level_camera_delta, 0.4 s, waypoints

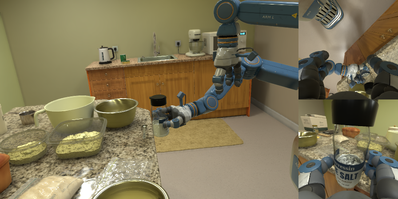R 22 335 781, -88 6 -48, -48 0 88, 53, tips 0 -36 115, 15 40 117, -16 39 117. L 234 191 708, 0 100 0, -67 0 -74, 78, tips 0 51 116, 15 -50 118, -15 -50 118. Camera 1338, -2 30 95, 100 8 0

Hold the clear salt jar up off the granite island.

R598497491499464500485t500522490i500479494m500479494 L500492522500556500501t500500500i500500500m500500500
